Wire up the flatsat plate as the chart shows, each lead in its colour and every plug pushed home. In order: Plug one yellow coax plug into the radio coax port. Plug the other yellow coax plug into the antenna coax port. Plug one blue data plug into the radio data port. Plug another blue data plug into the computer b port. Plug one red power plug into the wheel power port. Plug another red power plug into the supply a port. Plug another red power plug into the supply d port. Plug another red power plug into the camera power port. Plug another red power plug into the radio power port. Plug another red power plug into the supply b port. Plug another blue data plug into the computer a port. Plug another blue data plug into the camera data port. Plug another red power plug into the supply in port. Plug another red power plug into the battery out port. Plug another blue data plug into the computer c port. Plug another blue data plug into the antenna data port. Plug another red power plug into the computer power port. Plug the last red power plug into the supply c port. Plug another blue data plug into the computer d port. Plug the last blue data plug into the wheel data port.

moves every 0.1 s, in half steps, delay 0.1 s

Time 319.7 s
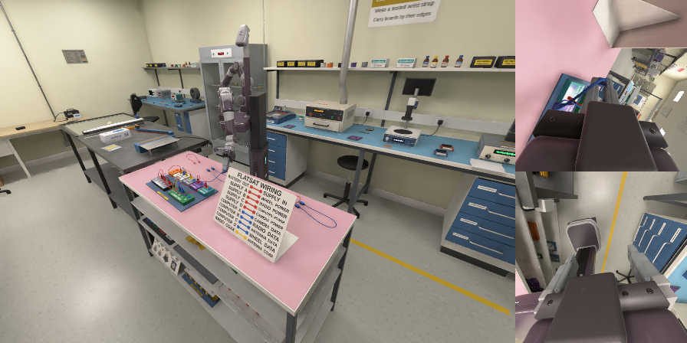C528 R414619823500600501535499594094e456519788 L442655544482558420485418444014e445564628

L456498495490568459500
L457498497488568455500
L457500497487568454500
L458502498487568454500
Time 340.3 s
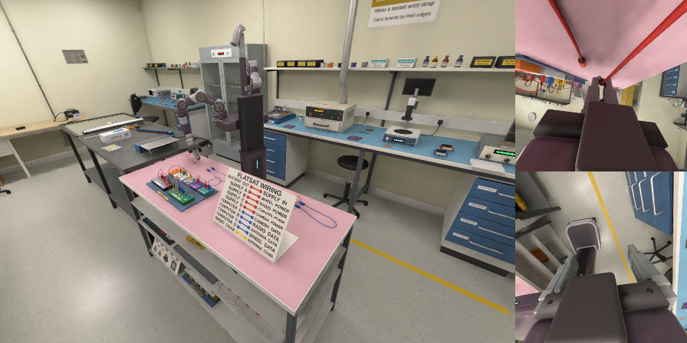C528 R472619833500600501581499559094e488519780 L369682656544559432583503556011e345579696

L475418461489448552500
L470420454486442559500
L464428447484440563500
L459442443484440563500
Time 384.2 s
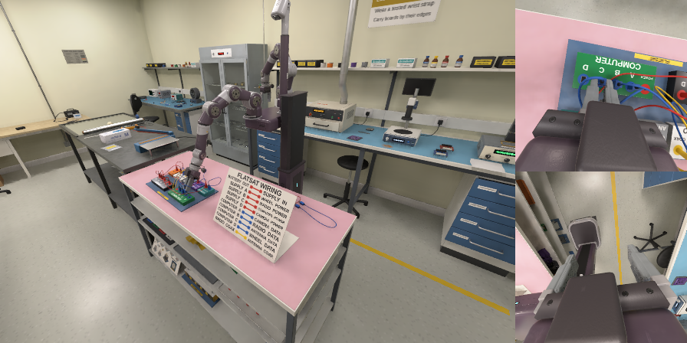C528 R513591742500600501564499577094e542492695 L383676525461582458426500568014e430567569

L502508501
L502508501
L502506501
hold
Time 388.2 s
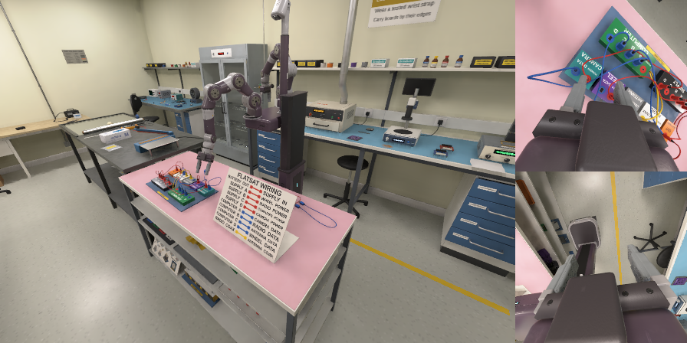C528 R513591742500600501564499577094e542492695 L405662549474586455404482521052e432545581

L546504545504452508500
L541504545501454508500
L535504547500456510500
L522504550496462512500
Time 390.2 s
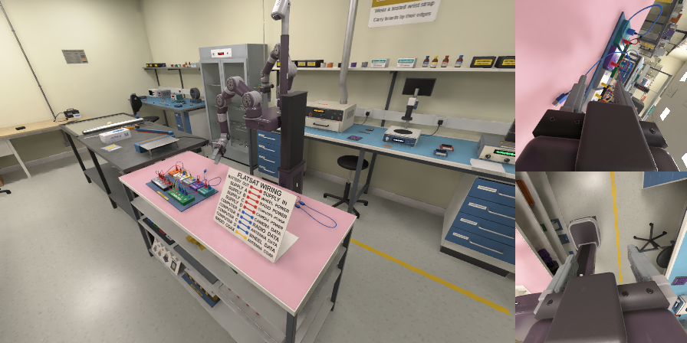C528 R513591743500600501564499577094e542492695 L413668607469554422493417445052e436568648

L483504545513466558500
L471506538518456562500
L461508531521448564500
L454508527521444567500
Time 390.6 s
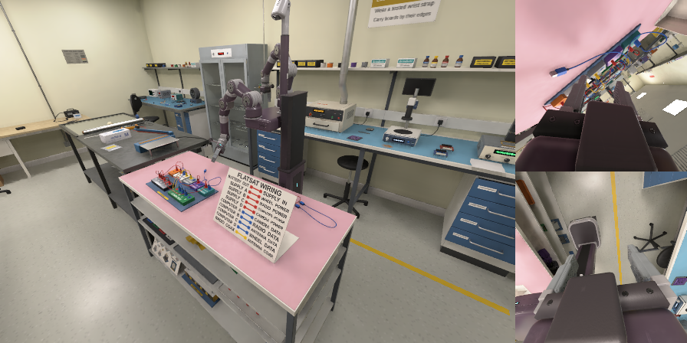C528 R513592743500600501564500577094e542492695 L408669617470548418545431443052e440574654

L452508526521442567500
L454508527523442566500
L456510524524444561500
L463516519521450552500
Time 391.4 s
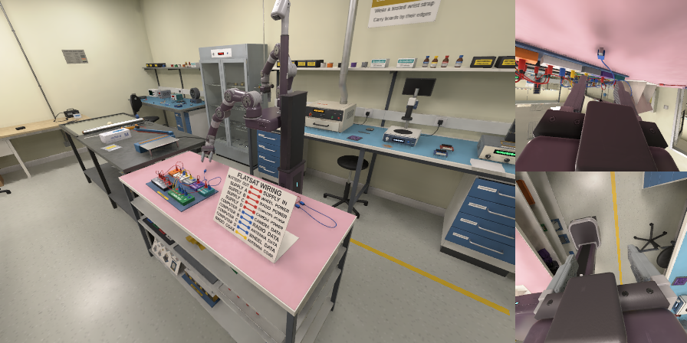C528 R513591743500600501564500577094e542492695 L392676624491555417599499489052e433589650

L501508496
hold
L501500498
hold
hold
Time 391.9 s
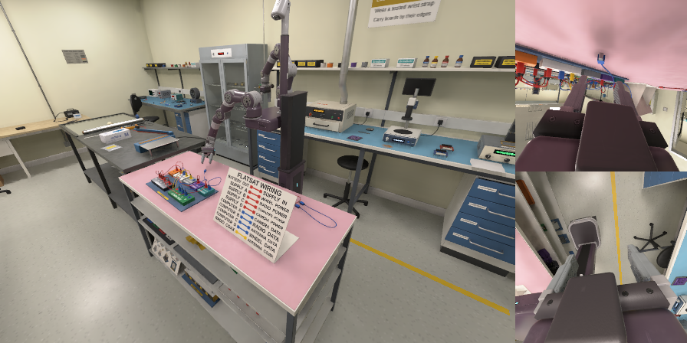C528 R513591743500600501564500577094e542492695 L392678623491556418599500489052e433592649

L501486498
L501470498
L503448500
Re500502500 L503428500e500434500
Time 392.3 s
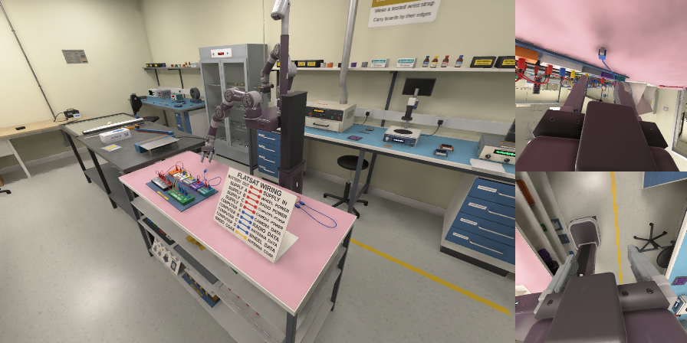C528 R513592743500600500564499577094e542492695 L392674623490556418599500488052e433588649

L500416500
L501412498
L501414498
L501420498
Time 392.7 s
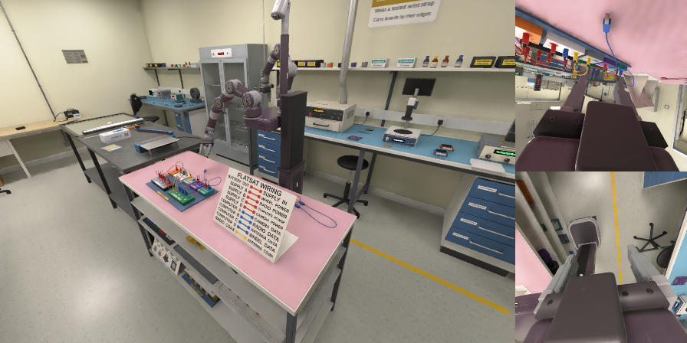C528 R513591743500600500564499577094e542492695 L392657623490556418599500488052e433572649

L503438500
L503458500
L501478498
hold
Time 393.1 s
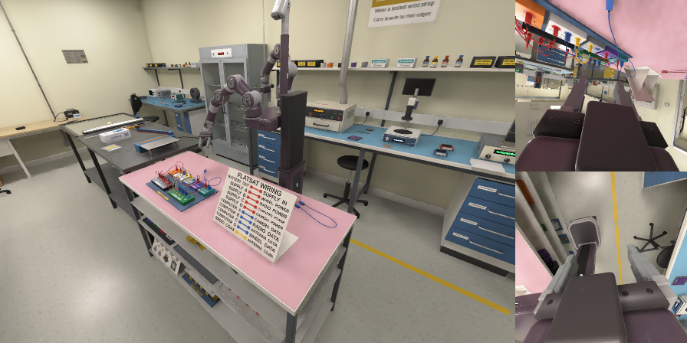C528 R513591743500600500564500577094e542492695 L392646624490556418599500488052e434560648

hold
hold
hold
R504506498e499506502 L503506500e500510500
R504520498e499520502 L503520500e500524500
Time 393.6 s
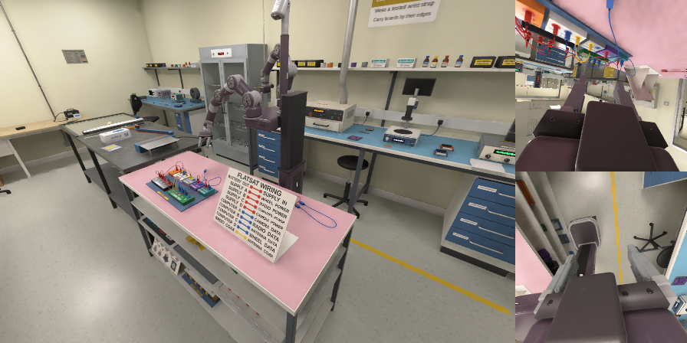C528 R513591743500600501564499577094e542492695 L392646623490556418599500488052e434560648

R501536498e498534503 L501534498e500538500
R500548500e495540506 L500546500e497548500
R500546500e496540505 L501548498e499548502
R501540498e500540500 L501542498e500542500
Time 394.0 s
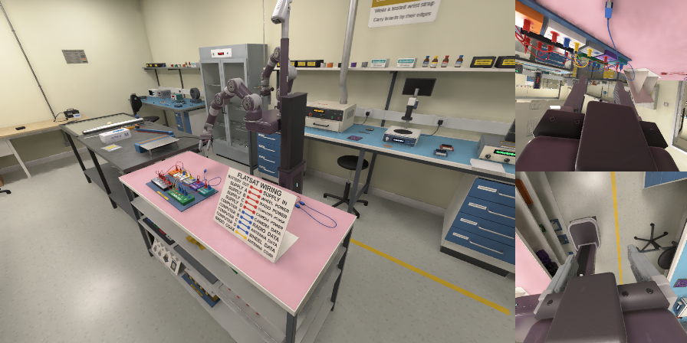C528 R513599743500600500564500577094e542498696 L392653624491556418599500489052e434567648

R504536498e501540498 L501536498e500538500
R504536498e501540498 L503536500e500538500
R502536497e500540500 L503536500e500540500
R501538498e500540500 L501536498e500540500
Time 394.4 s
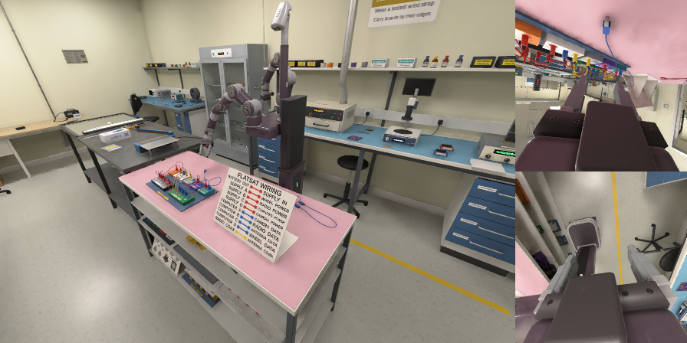C528 R513608743500600500564500577094e542507696 L392662624491556418599500488052e434576648

R501538498e499540502 L501538498e500540500
R503538500e499540502 L501538498e499540502
R503532500e501538498 L503532500e500536500
R501520498e505532494 L503520500e501524498
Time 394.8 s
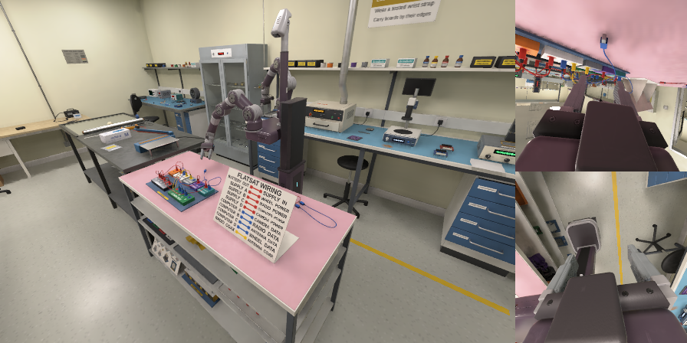C528 R513616743500600500564500577094e542515696 L392670623491556418599500488052e434584648

hold
hold
R503500500
hold
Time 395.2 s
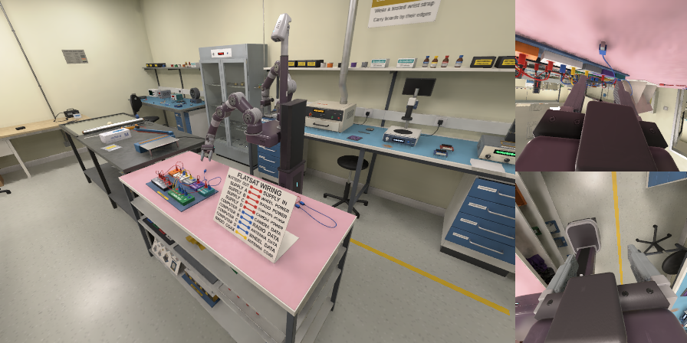C528 R513619743500600501564499577094e542519695 L392673624490556418599500488052e434587648

hold
L497492498495510494500
L494484495488522486500
L486472495481540473500
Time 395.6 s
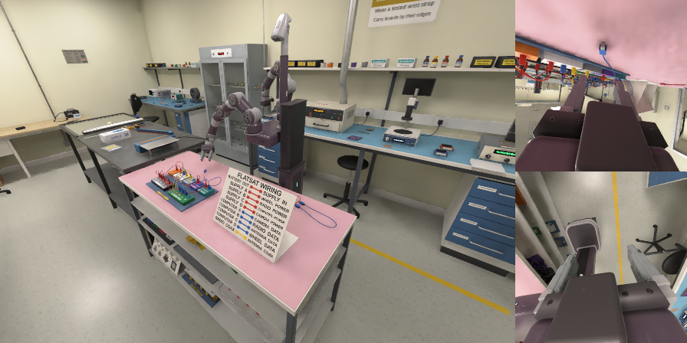C528 R513619743500600500564500577094e542519695 L392673623489555417599498486052e434587648

L481464495472554461500
L478458496464562455500
L475456496461564452500
L475456496458562450500
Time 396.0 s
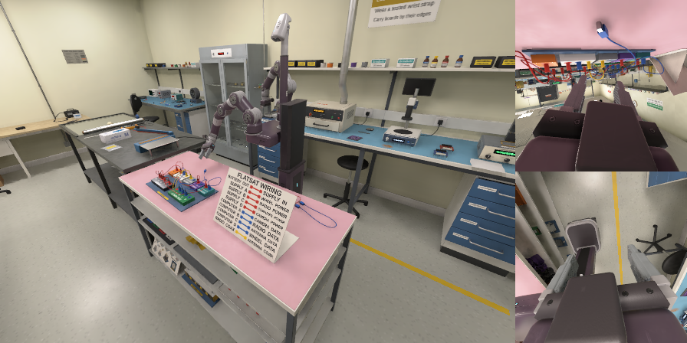C528 R513619743500600501564499577094e542519695 L388666623471544415583468455052e436584650

L477458497455560450500
L476460499454558452500
L477460500454556452500
L477460500453552453500
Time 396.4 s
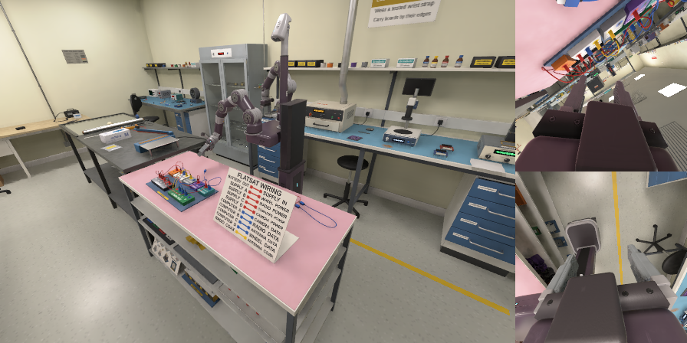C528 R513619743500600500564500577094e542519695 L382657622447532421539427444052e438578650

L480460500453550456500
L480460500453548459500
L480460500453548459500
L480460500454546462500
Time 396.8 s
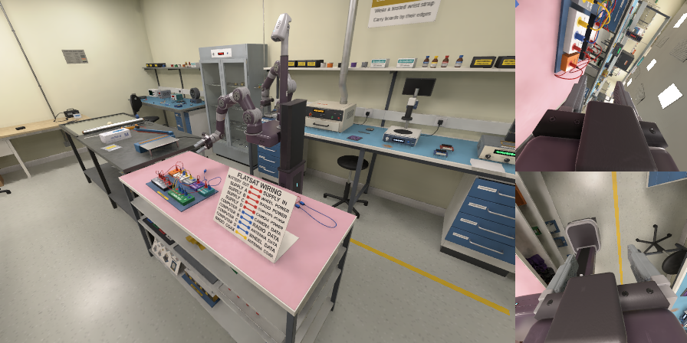C528 R513619743500600500564500577094e542519695 L377648623429527435493405469052e440569647

L480462500453544466500
L479462501452542470500
L480462503454542472500
L482462501456540476500
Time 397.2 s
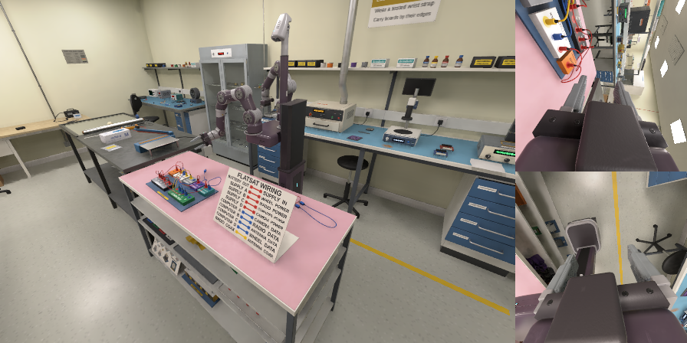C528 R513619743500600500564500577094e542519695 L373640623417526451464407511052e440560641

L483462499455540480500
L482460501453540482500
L483460502453538486500
L483460502453538489500
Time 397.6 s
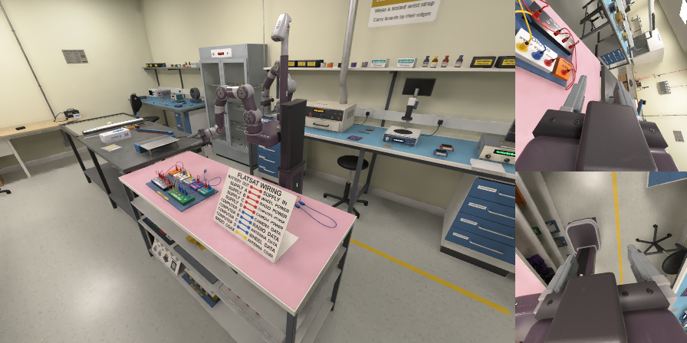C528 R513619743500600500564500577094e542519695 L368632623409527468460425552052e441552634

L482460501453538492500
L483462499451536495500
L484464498451536498500
L487470490450534496500
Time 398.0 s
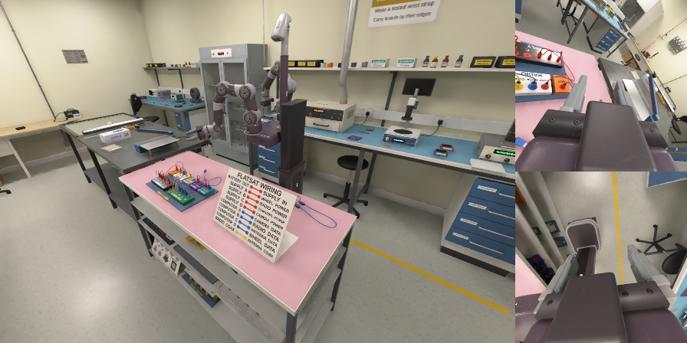C528 R513619743500600500564500577094e542519695 L364624624404524485475453584052e442546626

L491478483448530498500
L494490472448528498500
L496496466448528498500
L498498463448526498500
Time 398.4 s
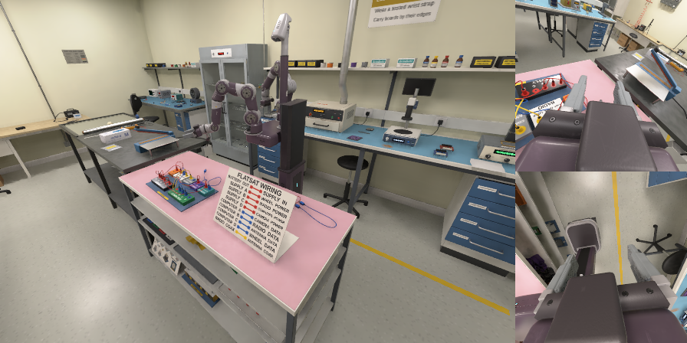C528 R513619743500600500564500577094e542519695 L362620620403523498496489599052e443543619

L499498462449526501500
L499500462448526502500
L500504467449528504500
L506512476449530504500
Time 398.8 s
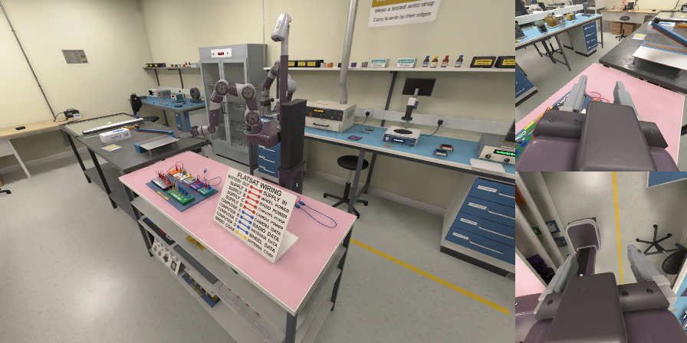C528 R513619743500600500564500577094e542519695 L361620612403524508515529595052e442542609

L511520486450534502500
L515528494450536502500
L518534499452538503500
L522538502454538507500
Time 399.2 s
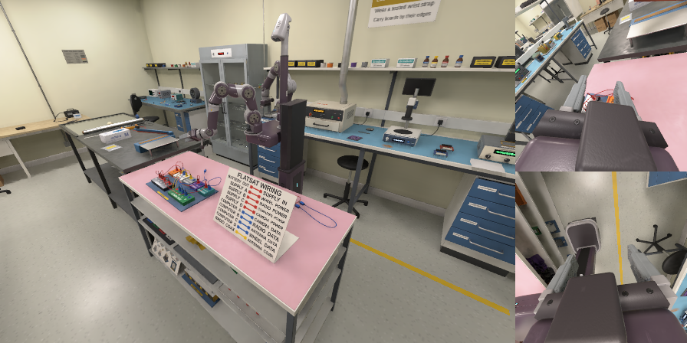C528 R513619743500600501564500577094e542519695 L363624608406527522534561571052e442545602

L522536502454540510500
L522536502455542513500
L522538502458542515500
L522536502457544520500
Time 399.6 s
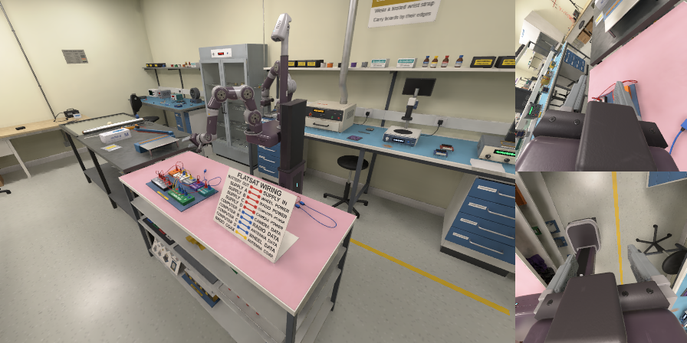C528 R513619743500600501564500577094e542519695 L367632609413532538545583533052e440550595

L522536502457544523500
L523536503458546525500
L523536503458546528500
L524534501460548532500
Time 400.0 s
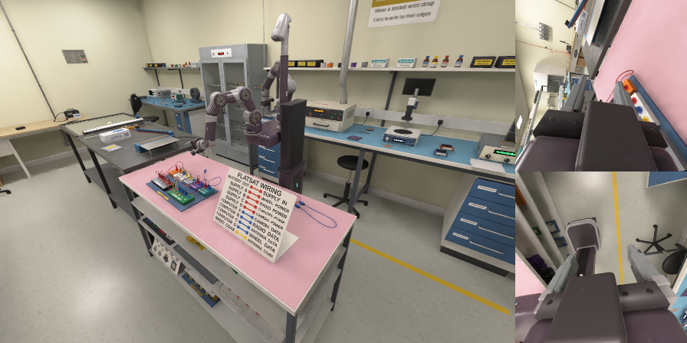C528 R513619743500600501564500577094e542519695 L371641609423533555534594490052e438558588

L524534501460550535500
L524536501459550539500
L524536501460552542500
L524536501461554543500
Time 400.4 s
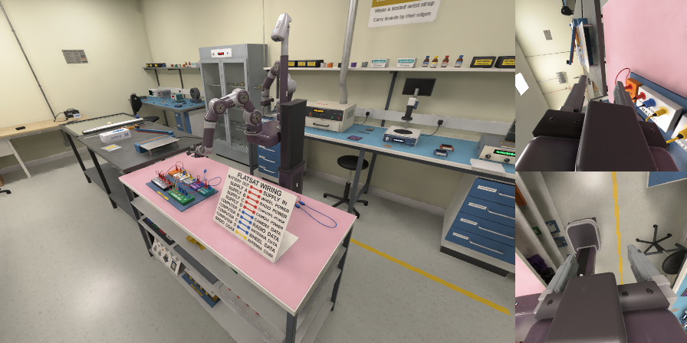C528 R513619743500600501564500577094e542519695 L376649609437534570499589455052e436567582

L524538501460556545500
L526538500463558547500
L526536500465560549500
L526538500465562549500
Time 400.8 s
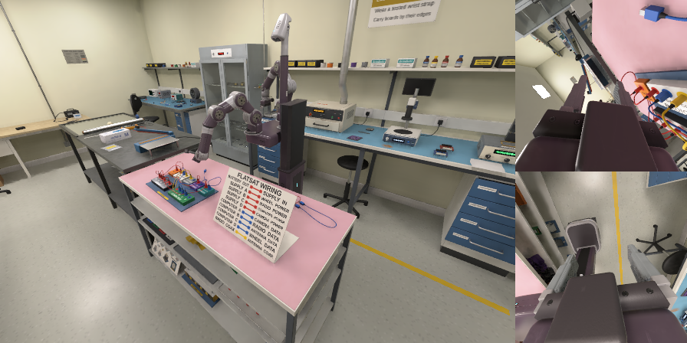C528 R513619743500600501564500577094e542519695 L381658609457539582450565443052e434576579

L527538498466564550500
L530540498469568550500
L528540496472568549500
L523542500478560541500
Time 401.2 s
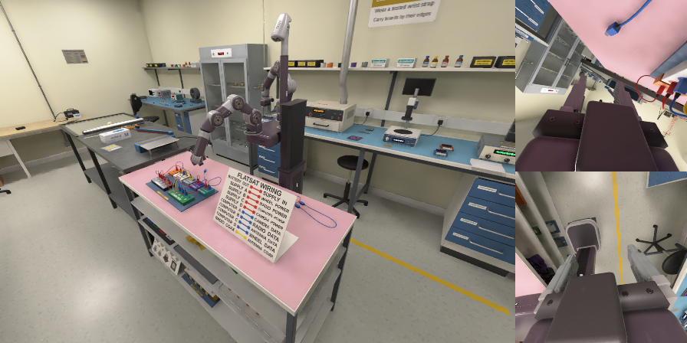C528 R513619742500600501564499577094e542519695 L386666608483548586409526467052e431583579

L519542505484546531500
L512526504492526517500
L505508504
L502498501
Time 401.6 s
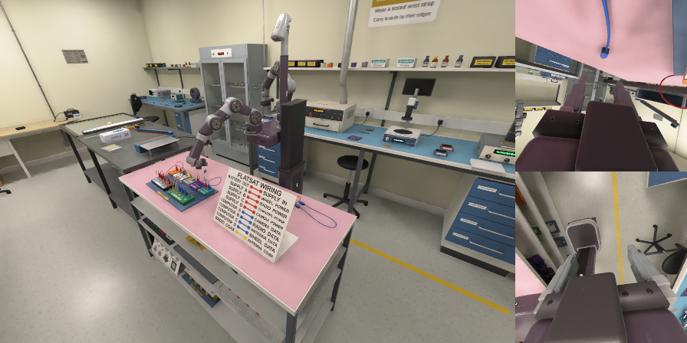C528 R513619743500600501564499577094e542519695 L390675608500556583400502499052e429589581

hold
L502500501
L502510507499502502500
L503520510498504503500
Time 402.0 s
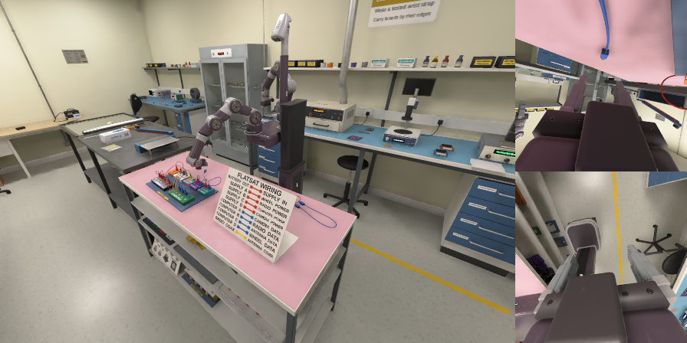C528 R513619742500600501564499577094e542519695 L390675608500556583400501499052e428590581

L502518507
L502508504
L503502502
hold
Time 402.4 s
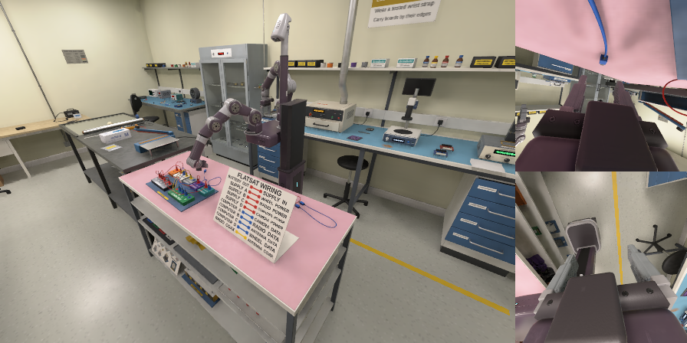C528 R513619743500600501564499577094e542519695 L390679609501557582400500501052e428592582

hold
L502506507500500500474
L503516515
L503528522499498502500
L503534525
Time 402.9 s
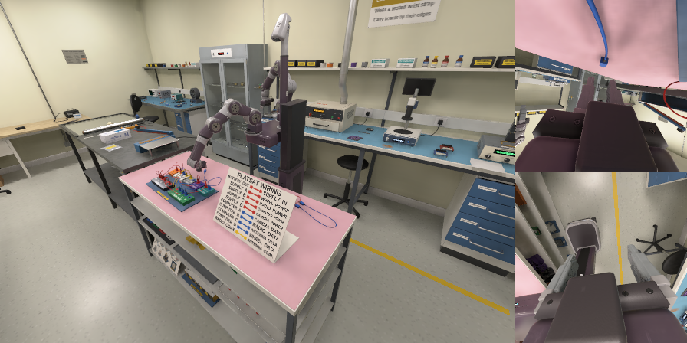C528 R513619742500600501564499577094e542519695 L390681611501557582400500501026e427594582

L503534520
L502530514
L502524507
L502518504
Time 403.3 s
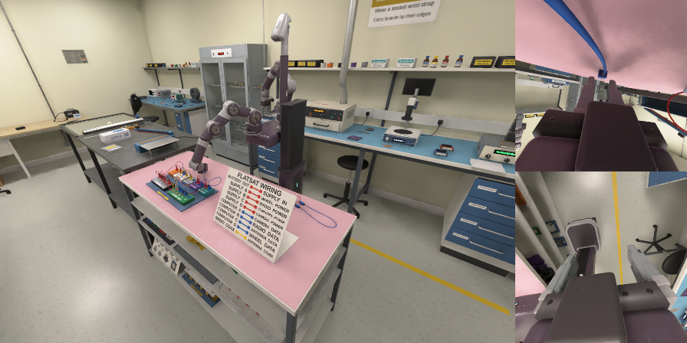C528 R513619743500600501564499577094e542519695 L390688615500557582400500500026e427599584

L502510501
L503506500
L503504500
hold
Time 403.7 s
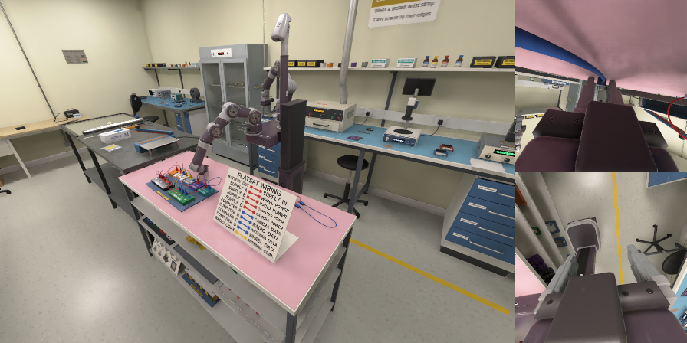C528 R513619743500600501564499577094e542519695 L390691615500557582400499500026e427602585

hold
L503500500
L504498498498500499474
hold
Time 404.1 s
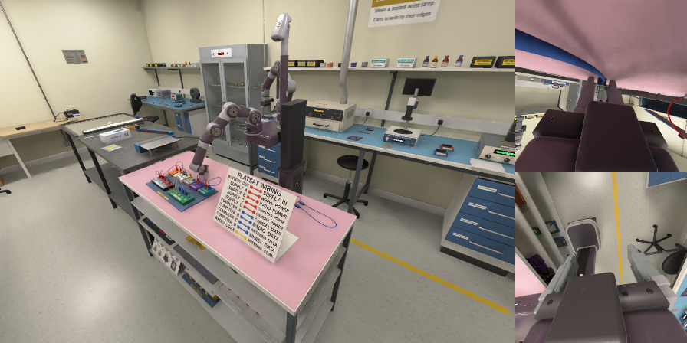C528 R513619743500600501564499577094e542519695 L390691615499557582400499500026e427602585

hold
hold
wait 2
L502486501
L502472501498498499500
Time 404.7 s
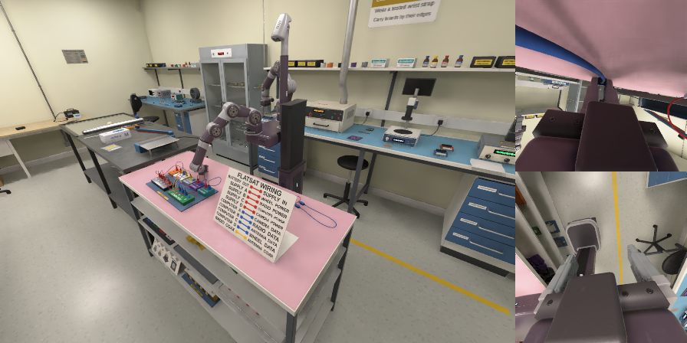C528 R513619743500600501564499577094e542519695 L390691615500557582400499500014e427602584

L500454500501494496500
L500440500505488491500
L498436499510470480500
L495440496516450469500
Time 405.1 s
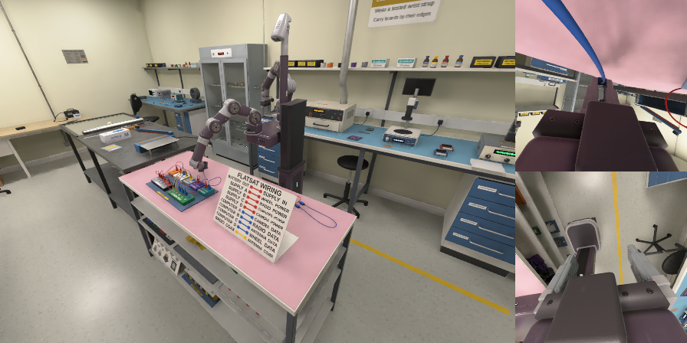C528 R513619743500600501564499577094e542519695 L390682615497557582400503495014e428593584

L492446494521436460500
L491450493523432454500
L491454493525430451500
L492456491525432451500
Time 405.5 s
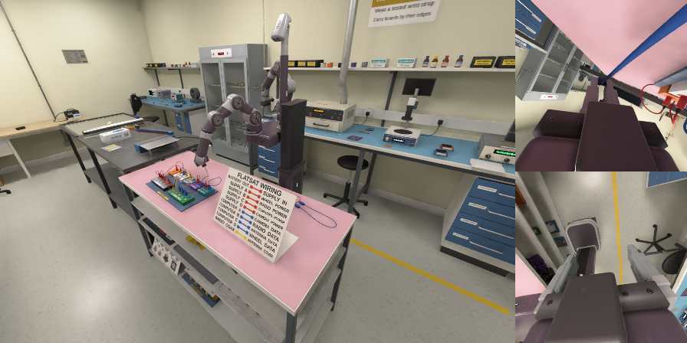C528 R513619742500600501564499577094e542519695 L388671614475549583416532456014e432582582

L493456489524434453500
L495456491523436454500
L495458491523438457500
L494460488522440459500
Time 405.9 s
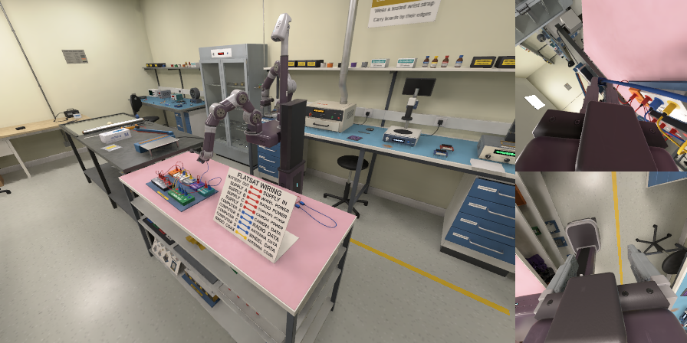C528 R513619742500600501564499577094e542519695 L386661611452548574463565434014e437571582

L495460486522442462500
L497458488520442465500e531444532
L497458488520444467500
L497460488520444470500
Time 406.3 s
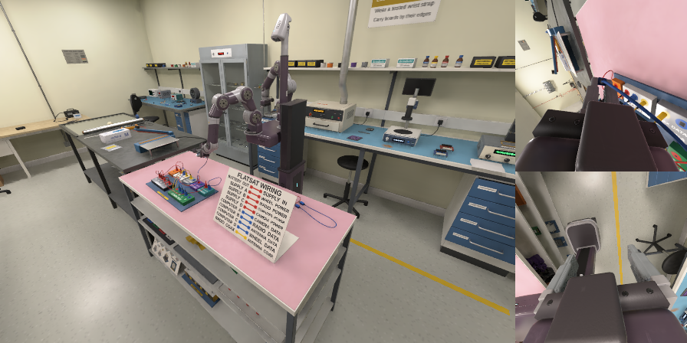C528 R513619742500600501564499577094e542519695 L385653609437553557513579441014e443558587

L497460488521446473500
L495460486521446476500
L496462482523446480500
L497470478522444482500
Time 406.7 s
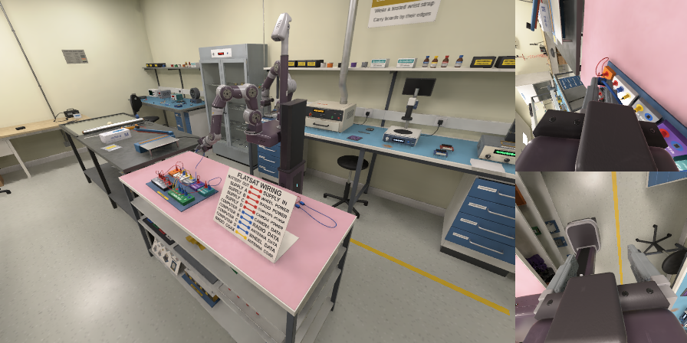C528 R513619743500600501564499577094e542519695 L384644606429559538549581467014e448546594

L496480469523442483500
L495490461525440484500
L494496452525438487500
L494498449526436490500
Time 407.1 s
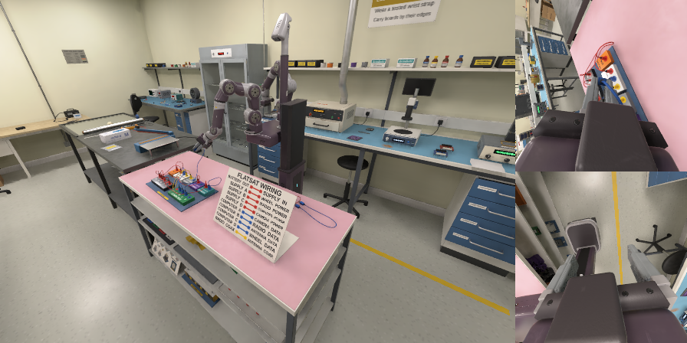C528 R513619743500600501564499577094e542519695 L383640599425563518565575508014e452540599

L496500449527436491500
L496500449528436494500
L496500449528434496500
L497502452528434499500
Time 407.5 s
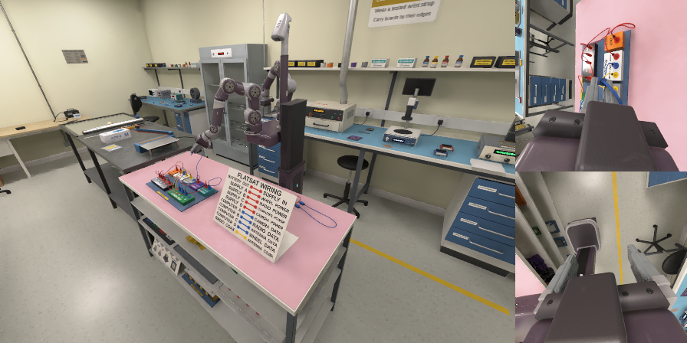C528 R513619743500600501564499577094e542519695 L382640588426567496556565552014e453539600

L499508456528434499500
L501518463530434500500
L500528470530436500500
L503536477530438500500
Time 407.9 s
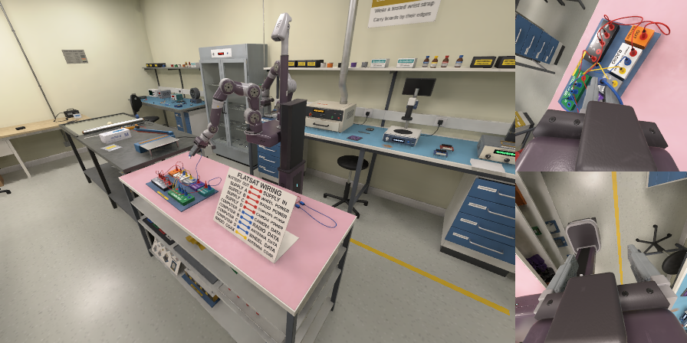C528 R513619743500600501564499577094e542519695 L382642579433570477522548585014e450540602

L502540481530436503500
L503540482529434505500
L506540482528434506500
L506540482528434509500
